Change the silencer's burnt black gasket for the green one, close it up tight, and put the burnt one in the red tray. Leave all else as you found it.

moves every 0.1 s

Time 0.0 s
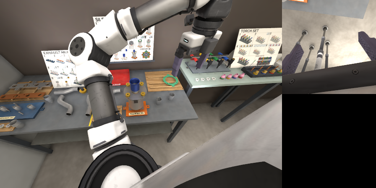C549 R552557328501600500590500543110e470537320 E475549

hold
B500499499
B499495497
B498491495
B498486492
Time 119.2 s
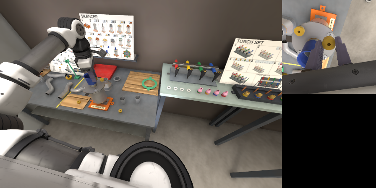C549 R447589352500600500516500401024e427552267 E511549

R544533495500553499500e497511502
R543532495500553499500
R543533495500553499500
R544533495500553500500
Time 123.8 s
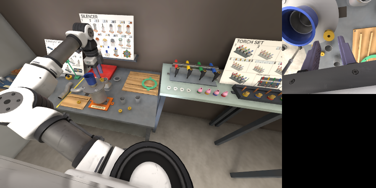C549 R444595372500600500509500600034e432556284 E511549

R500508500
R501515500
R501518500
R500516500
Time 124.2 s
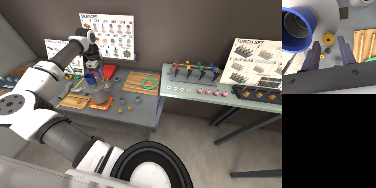C549 R444600372500600500509500600034e431558284 E511549

R500514500
R500512500
R500507500
hold
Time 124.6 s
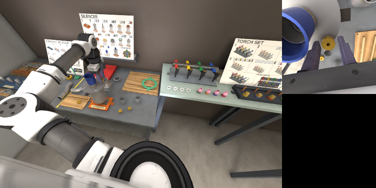C549 R444605372500600500509500600034e430561284 E511549

hold
R500500500500500500465
hold
hold
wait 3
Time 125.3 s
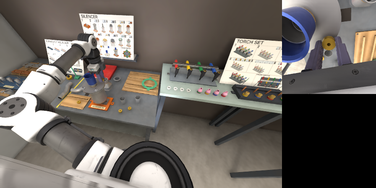C549 R444605372500600500509500600024e430561284 E511549

hold
hold
R500500500501488500500
R501500500501474500500
R501500500500458500500
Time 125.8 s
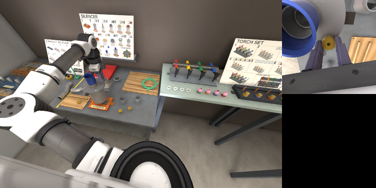C549 R444605372500600500491500600024e430560283 E511549

R500500500500447500500
R500500500500441500500
R500500500500440500500
R500500499500440500500
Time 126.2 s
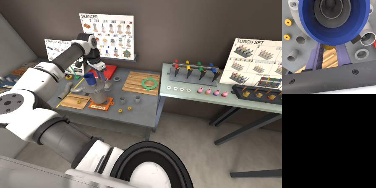C549 R444605372500600500421500562024e431557283 E511549

R500500499500440500500
R500500499500440500500
R501500499500440501500
R501500499500440501500
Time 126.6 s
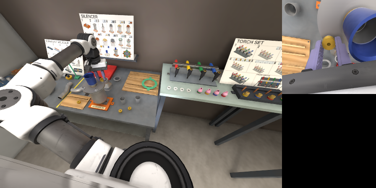C549 R444605372500600500405500468024e432553283 E511549

R501500499500441500500
R501500499500441500500
R501500499500440500500e502495499
R502500499500440500500e500501500
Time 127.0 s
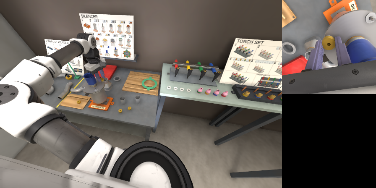C549 R444605372500600500463500407024e433549282 E511549

R502500499500440500500
R502500499500441500500e498504500
R502500499500441500500
R502500500500440500500
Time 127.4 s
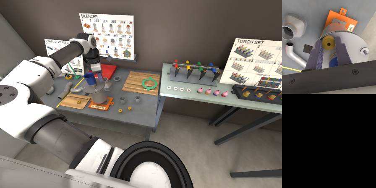C549 R444605372500600500548500412024e433549282 E511549

R502500500500442500500
R502500500500452500500
R502500500500466500511
R501500500500482500500
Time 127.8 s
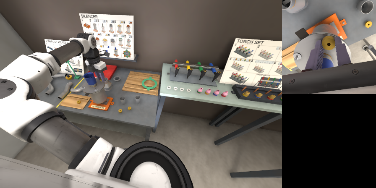C549 R444605372500600500590500456024e435545282 E511549

R501500500500493500500
hold
hold
hold
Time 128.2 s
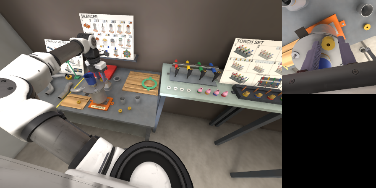C549 R444605372500600500591500459035e435544282 E511549

R500499501500503500500
R501495501500513500500e499503501
R503492502500525500500e498506501
R503492502500540500500
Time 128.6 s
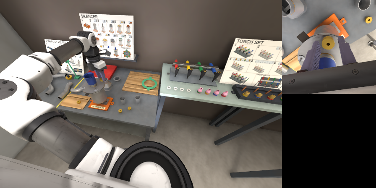C549 R445603372500600500582500443035e435546282 E511549

R503494503500553500500
R502497502500559500500
R501500501500560500500
R500500500500559500500
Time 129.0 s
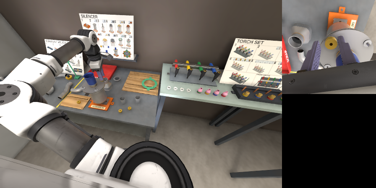C549 R446601373500600500504500400035e434550283 E511549

R500500500500559500500
R500500500499560500500
R500500500499560500500
R500500500500560499500
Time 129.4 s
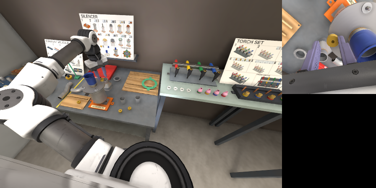C549 R446601373500600500426500433035e432554284 E511549

R500500500500560499500
R500500500500559500500
R500500500500559500500
R500500500500560500500
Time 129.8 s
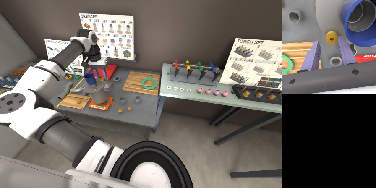C549 R446601373500600500401500514035e431558284 E511549

R500500500500560500500
R500500500499560500500
R500501500499560500500
R498502500500560500500
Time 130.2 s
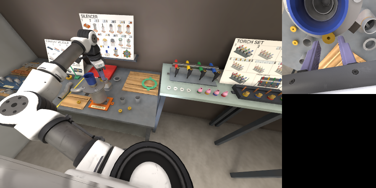C549 R446602373500600500447500585035e431561285 E511549

R497504498500558500500e498501496
R497507497500547500500e498498495
R497509498500534500465e498501497
R498507499499519500500
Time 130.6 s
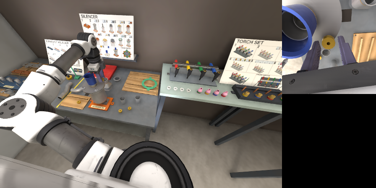C549 R444604372500600500503500600035e430561284 E511549

hold
hold
hold
hold
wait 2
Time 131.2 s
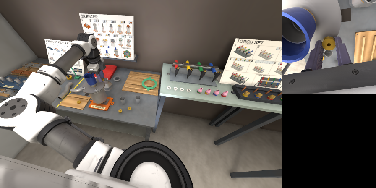C549 R444605372500600500509500600024e430562284 E511549

R500500500501488500500
R500500500501474500500
R500500500500458500500
R500500500501447500500
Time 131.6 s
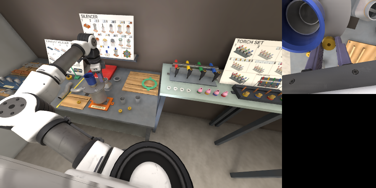C549 R444605372500600500474500597024e430561284 E511549

R500500500501442500500
R500500499501441500500
R500500499500440500500
R500500499500440500500
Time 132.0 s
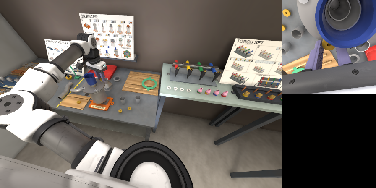C549 R444605372500600500406500533024e431558283 E511549

R501500499500440501500
R501500499500440501500
R501500499500440501500
R501500499500440500500
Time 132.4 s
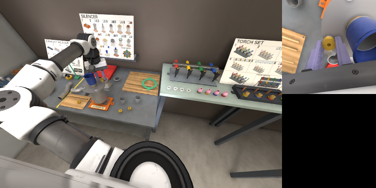C549 R444605372500600500409500458024e432553282 E511549

R501500499500441500500
R501500499500441500500
R501500499500440500500e503493500
R501500499500440500500e500500501
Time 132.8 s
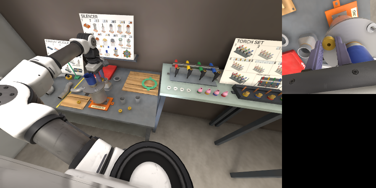C549 R444605372500600500484500401024e433549282 E511549

R501500499500440500500
R501500499500441500500e500500501
R501500500500441500500e500502501
R501500500500442500500
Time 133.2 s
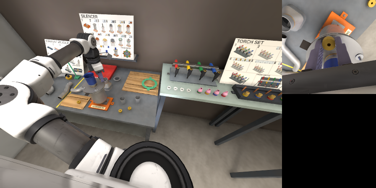C549 R444605372500600500565500424024e433549282 E511549

R501500500500452500500
R501500500500465500510e502495500
R501500500500481500500
hold
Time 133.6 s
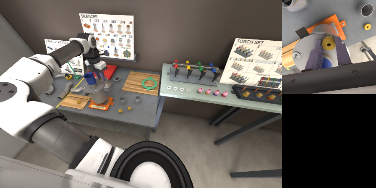C549 R444605372500600500591500459025e434547282 E511549

hold
hold
hold
R500499500500502500500
R501495500500512500500
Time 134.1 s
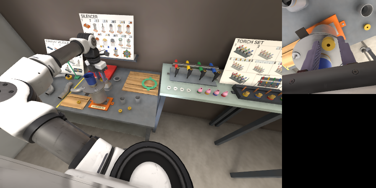C549 R444604372500600500591500458034e434547282 E511549

R502491501500525500500
R503492503500541500500
R504495503500553500500
R502498502500558500500
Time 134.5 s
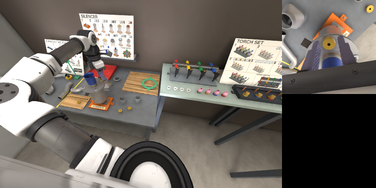C549 R446602373500600500555500417034e434549283 E511549

R500499501500559500500
R500500500500560500500
R500500500500560500500
R500500500500560500500
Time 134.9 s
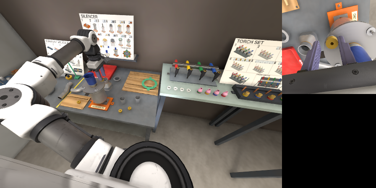C549 R446601373500600500471500404034e433553284 E511549

R500500500500560500500
R500500500499560500500
R500500500499559500500
R500500500500559500500
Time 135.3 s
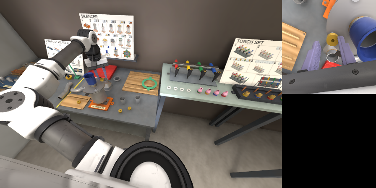C549 R446601373500600500408500460034e432557285 E511549

R500500500500560500500
R500500500500560500500e498511502
R500500500500560500500
R500500500499560499500
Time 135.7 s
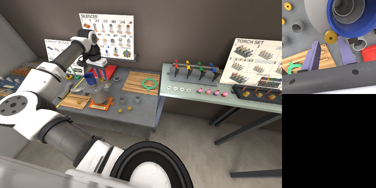C549 R446601373500600500411500545034e431561285 E511549

R500500500499560500500e501496500
R499502499500559500500
R497504498500557500500
R496507498500548500500
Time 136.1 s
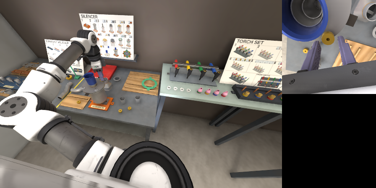C549 R445602372500600500466500594034e431561285 E511549

R497509498499535500465
R498507498499519500500
hold
R500500500
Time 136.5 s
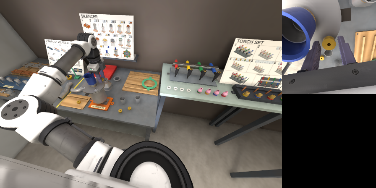C549 R444605372500600500509500600034e430563284 E511549

hold
hold
hold
hold
R500500500500488500500
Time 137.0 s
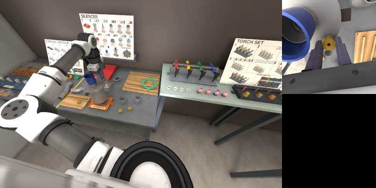C549 R444605372500600500509500600024e430563284 E511549

R500500500501474500500
R500500500501458500500
R500500500501447500500
R500499500500442500500
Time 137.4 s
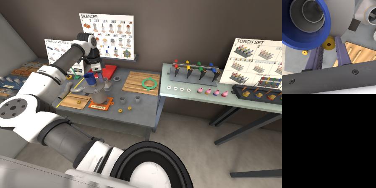C549 R444605372500600500454500589024e430562284 E511549

R500500500500441500500
R500500500500440500500
R500500500500440500500
R500500499500440501500
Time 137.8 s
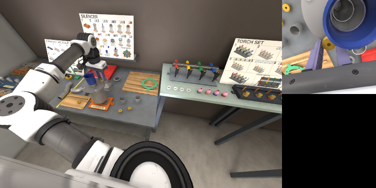C549 R444605372500600500403500523024e431559283 E511549

R500500499500440501500
R501500499500440501500
R501500499500440501500
R501500499500440500500
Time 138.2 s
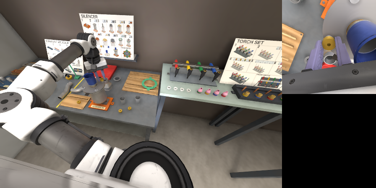C549 R444605372500600500420500439024e432554282 E511549

R501500499500441500500
R501500499500441500500
R501500499500440500500
R501500499500440500500e502494500
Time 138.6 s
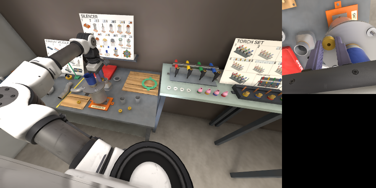C549 R444604372500600500495500400024e433550282 E511549

R501500500500440500500e501498500
R501500500500441500500
R501500500500443500500
R501500500500452500500
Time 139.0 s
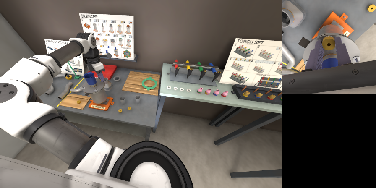C549 R444604372500600500573500431024e434547282 E511549

R501500500500465500511
R501500500500481500500
hold
hold
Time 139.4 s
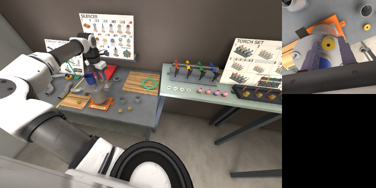C549 R444604372500600500591500459035e435545282 E511549

R499499500500502500500
R500495501500512500500
R502491502500525500500
R504492502500541500500
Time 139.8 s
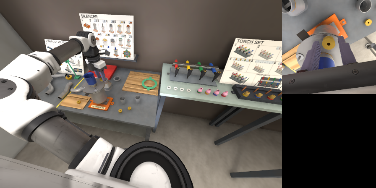C549 R445602372500600500582500443035e435545282 E511549

R504494502500553500500
R502497502500559500500
R500499501500560500500
R500501500500559500500e495515502
